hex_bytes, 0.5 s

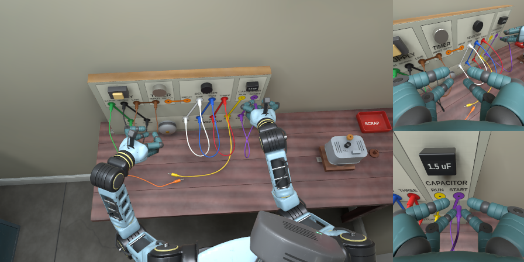R 219 925 590, -5 45 89, 100 0 5, 25, tips 19 -21 109, 19 21 110, -19 12 132, -19 -11 132. L -145 857 435, 41 43 81, 89 0 -45, 25, tips 19 20 109, 19 -21 109, -19 -17 131, -19 17 131. Base. Camera 1996, 0 89 46, 100 0 0

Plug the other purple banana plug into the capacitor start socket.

84380087F8417FA7DAC65800800800800800800800800800800800800800800800800800800C62800800800800800800800800800800800800800800800
